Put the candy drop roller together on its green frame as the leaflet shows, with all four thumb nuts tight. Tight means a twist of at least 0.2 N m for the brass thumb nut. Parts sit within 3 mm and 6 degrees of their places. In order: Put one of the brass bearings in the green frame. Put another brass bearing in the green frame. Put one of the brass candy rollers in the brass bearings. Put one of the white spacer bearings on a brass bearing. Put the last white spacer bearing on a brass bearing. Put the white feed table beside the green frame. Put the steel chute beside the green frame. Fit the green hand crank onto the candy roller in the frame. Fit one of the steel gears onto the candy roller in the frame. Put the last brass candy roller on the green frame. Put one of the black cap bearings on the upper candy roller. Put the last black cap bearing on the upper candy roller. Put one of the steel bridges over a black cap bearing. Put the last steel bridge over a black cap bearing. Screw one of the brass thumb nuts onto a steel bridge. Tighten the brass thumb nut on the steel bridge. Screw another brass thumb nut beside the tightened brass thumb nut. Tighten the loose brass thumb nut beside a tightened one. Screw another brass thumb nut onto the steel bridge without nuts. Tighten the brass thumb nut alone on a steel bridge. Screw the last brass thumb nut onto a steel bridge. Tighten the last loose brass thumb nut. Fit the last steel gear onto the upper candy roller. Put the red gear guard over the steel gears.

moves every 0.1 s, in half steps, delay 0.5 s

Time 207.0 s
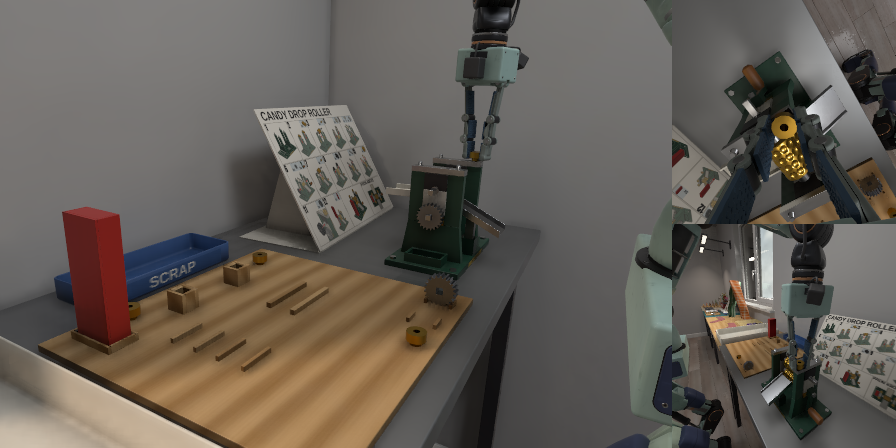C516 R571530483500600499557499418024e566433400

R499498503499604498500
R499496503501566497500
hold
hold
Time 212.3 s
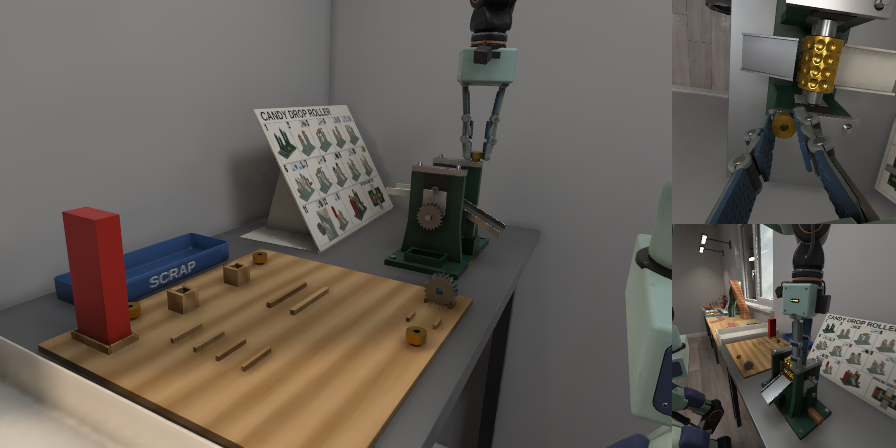C516 R571530483501600499401501513023e588430403

R500500500501606497500
R500500500501606497500
R500500500499608498500
R500500500499606498500
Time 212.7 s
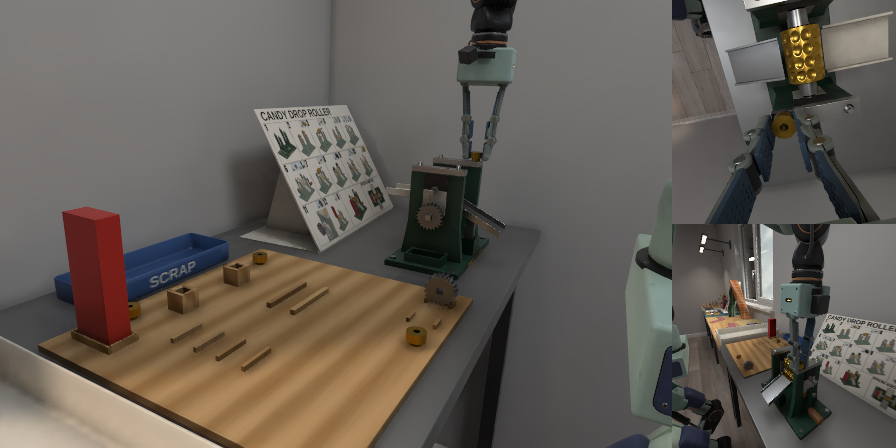C516 R571530483500600499415501553023e587429403

R500500500499604498500
R500500500499608498500
R500500500499606498500
R500500500499606498500
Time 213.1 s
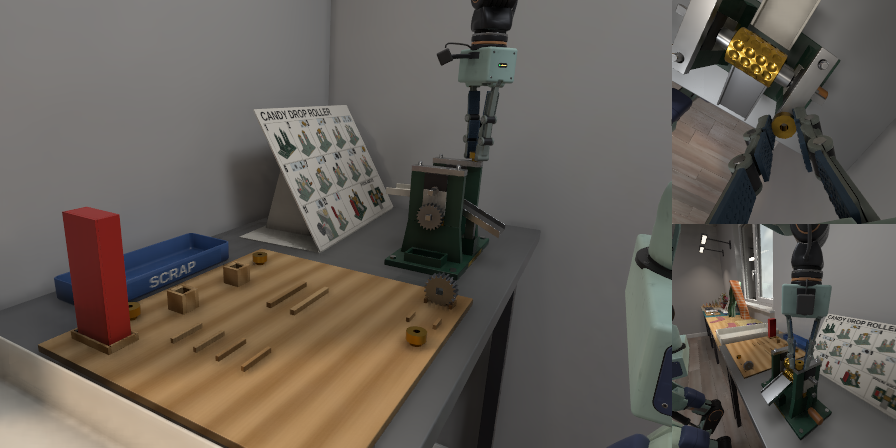C516 R571530483500600500479500598023e583429402

R500500500499606498500
R500500500499604498500
R500500500499606498500
R500500500499606498500
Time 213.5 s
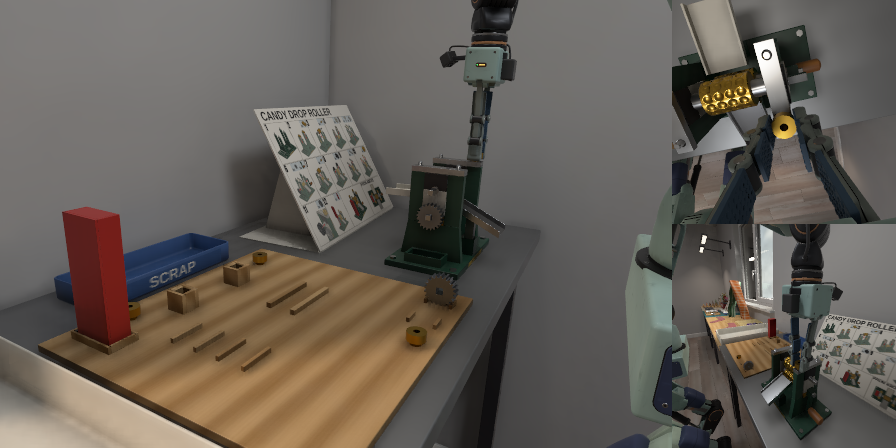C516 R571530483500600500556500583023e579430401

R500498500501606497500
R500498500501606497500
R500498500501606497500
R500498500501604497500e467510498
